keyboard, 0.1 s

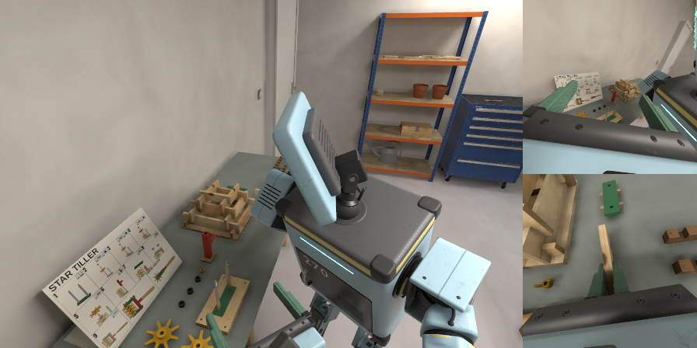R 37 890 1391, -72 67 16, 22 0 98, 12. L -26 401 291, -50 7 86, 87 3 50, 110. Base. Camera 927, -1 48 88, 100 1 0

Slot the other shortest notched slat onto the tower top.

R> a1 r21 s1 x12
